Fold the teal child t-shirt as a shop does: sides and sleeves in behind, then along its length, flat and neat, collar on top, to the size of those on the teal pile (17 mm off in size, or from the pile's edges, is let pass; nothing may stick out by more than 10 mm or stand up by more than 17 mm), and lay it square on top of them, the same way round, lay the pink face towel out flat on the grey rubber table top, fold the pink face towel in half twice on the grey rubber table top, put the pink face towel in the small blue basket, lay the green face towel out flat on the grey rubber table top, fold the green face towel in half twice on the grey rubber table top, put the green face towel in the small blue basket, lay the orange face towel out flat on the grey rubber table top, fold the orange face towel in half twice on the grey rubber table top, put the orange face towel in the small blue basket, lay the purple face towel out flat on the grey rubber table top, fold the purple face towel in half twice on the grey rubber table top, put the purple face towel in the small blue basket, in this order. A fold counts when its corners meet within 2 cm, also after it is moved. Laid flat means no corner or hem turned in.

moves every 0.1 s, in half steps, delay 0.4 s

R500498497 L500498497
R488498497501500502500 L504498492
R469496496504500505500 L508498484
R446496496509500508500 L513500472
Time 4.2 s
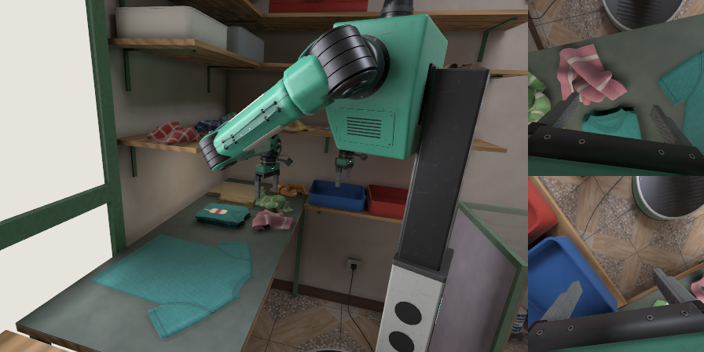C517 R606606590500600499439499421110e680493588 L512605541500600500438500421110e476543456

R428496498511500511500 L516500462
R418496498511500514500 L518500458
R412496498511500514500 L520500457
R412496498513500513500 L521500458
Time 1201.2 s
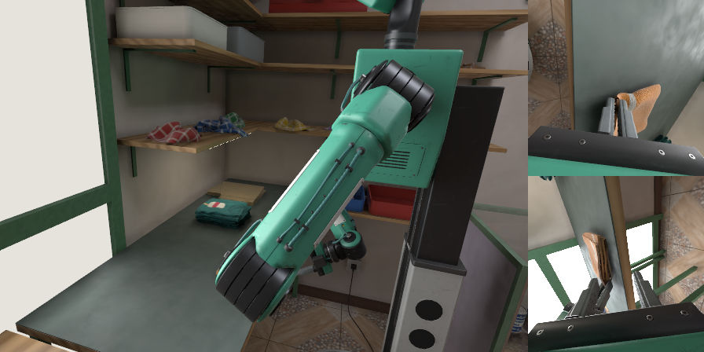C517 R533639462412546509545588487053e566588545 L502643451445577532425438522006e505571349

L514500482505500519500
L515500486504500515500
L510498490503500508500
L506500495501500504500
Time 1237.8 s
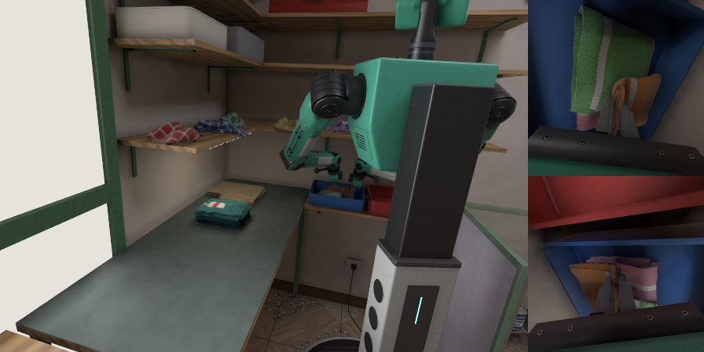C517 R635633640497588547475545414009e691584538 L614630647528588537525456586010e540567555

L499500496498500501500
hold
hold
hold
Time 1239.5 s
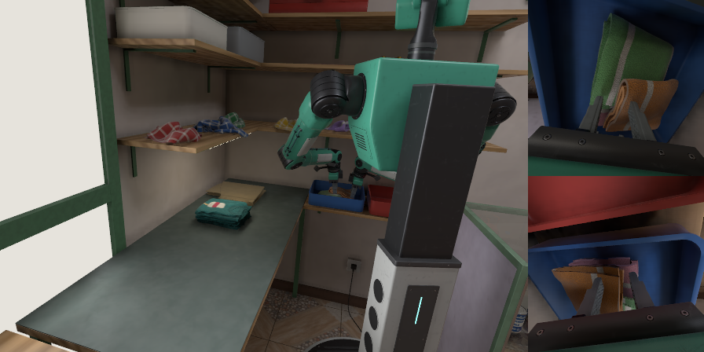C517 R633631631494594532473529408041e691585538 L611627638523594523527471592040e537565555

R501460492529500492500 L486476495528500491500
R501472492522500493500 L489484496522500493500
R501482494515500496500 L493490498515500496500
L496496498509500498500
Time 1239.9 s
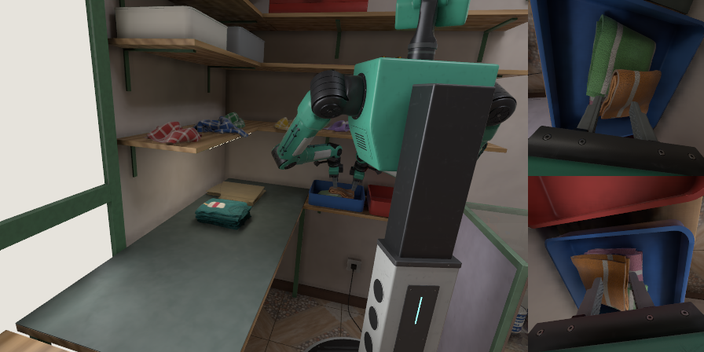C517 R633622631496591541474539412041e694585536 L611619638526591532526462589043e530566553

R502498499
R502498499 L500498497500500500500
hold
B499500500
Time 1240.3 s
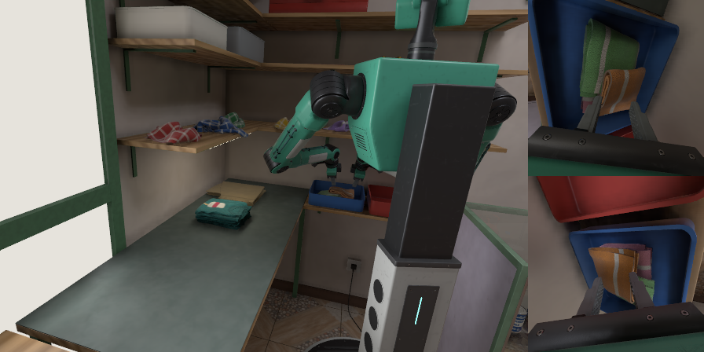C517 R633614629501582558476556421041e697587533 L608614637531582549523444580043e523569547

B493503499
B481509499
R499494493502500499500 B468516498
B457521498
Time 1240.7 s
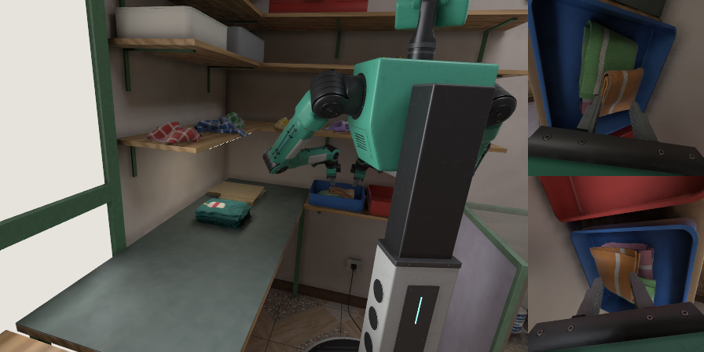C517 R633614629501581558476557421041e698587532 L608614637531581550523443579043e522569547

B450524498
B447525497
B450524497
R501502504 B456521498
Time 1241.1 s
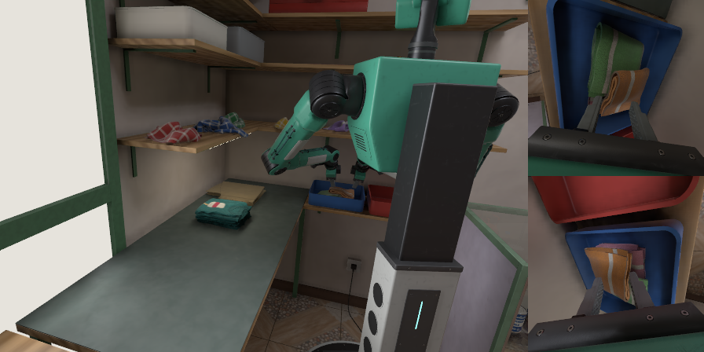C517 R631614622501581558476557421041e695587524 L606615630531582549524444579043e519569539

L504502505 B465517498
R502502503 B476511498
B489505499
hold
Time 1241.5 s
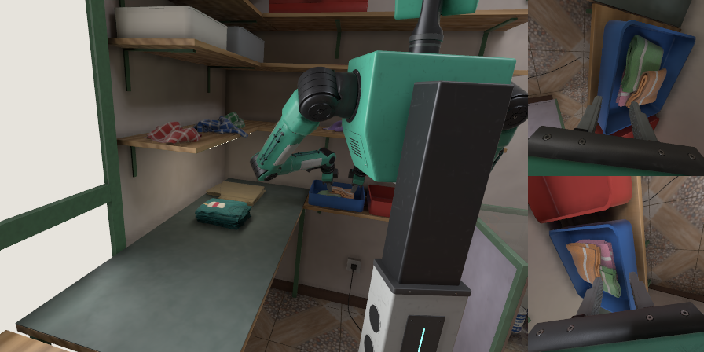C517 R621613598502581559476558422041e685587501 L596614606531581549524443578043e509569518

hold
hold
hold
hold
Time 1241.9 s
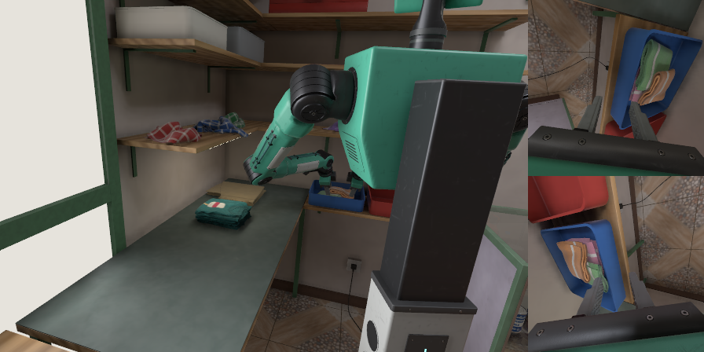C517 R616613587503581559475558422041e680587490 L592614595532581549524443578043e505569507

hold
hold
hold
hold
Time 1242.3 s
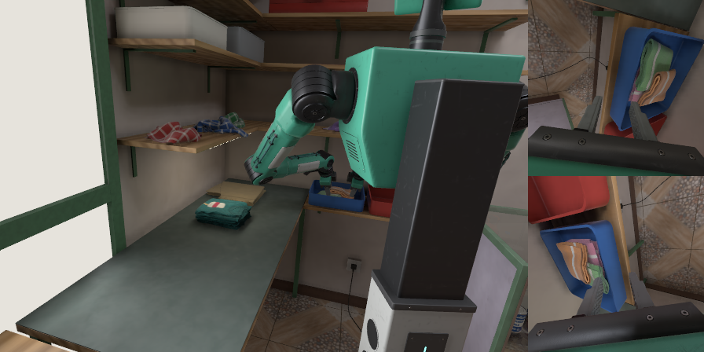C517 R617614588502581558475557422041e680587490 L592615596531581549524443579043e505569507

hold
R500488497e497490502 L499488496e504490502
R500474497e497474502 L500474497e504476502
R500458497e498460504 L499458498e502460503
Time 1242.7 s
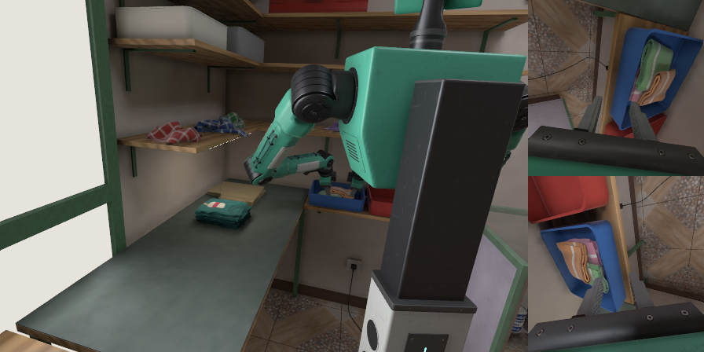C517 R617614588502581559475557422041e680587490 L592615596532581549524443579043e505569507

R500450497e499456506 L500448497e501454504
R500448497e498456507 L500446497e501456504
R500454497e498458504 L500456497e504460502
R502458499e497458502 L499460498e504460502
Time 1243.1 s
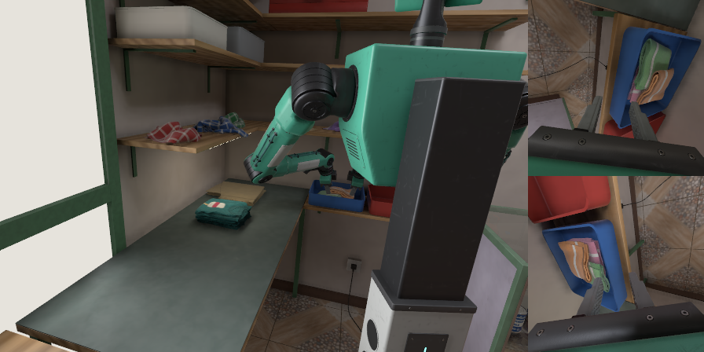C517 R617611588502581559475557422041e680584490 L592612596532581549524443579043e505566507

R500466500e497460500 L500466500e506460501
R499480498e497470500 L500480500e506472501
hold
hold
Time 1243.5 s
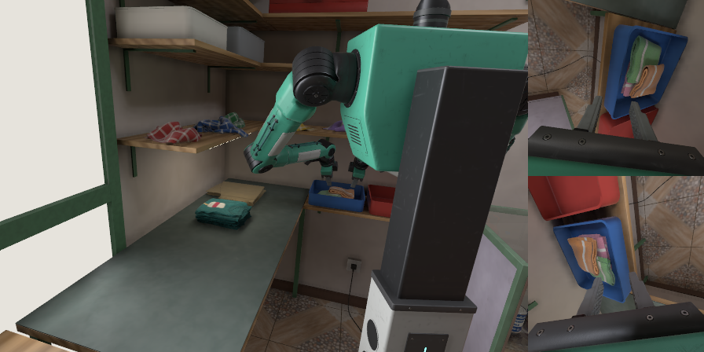C517 R617601588502581559475557422041e680575490 L592601596532581549524443578043e504557508

L500498497
L500496497
hold
Le515514491
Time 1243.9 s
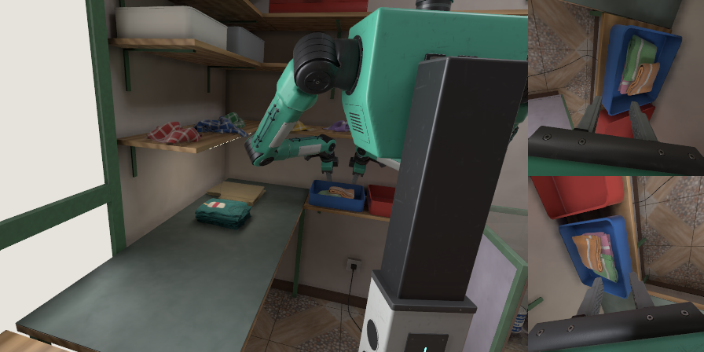C517 R617596588502581559475557422041e680569490 L592597596531581549524443579043e505551507

Le530538474
Le543548464
Le549548462
L500498497e555544463
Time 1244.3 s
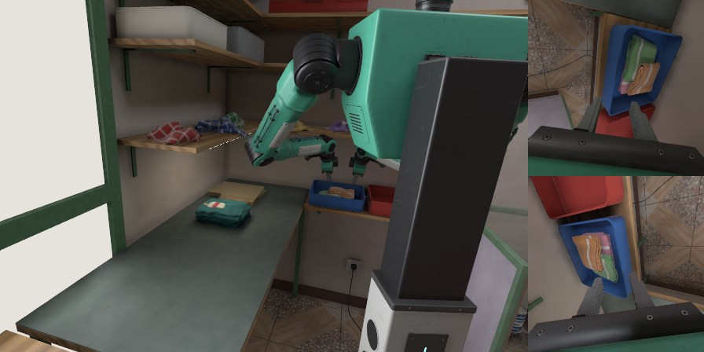C517 R617596588502581559475557422041e680569490 L592597596532581549524443579043e505552507

Le559542462
R500498497 Le563538464
Le565532467
L500500497e547520479
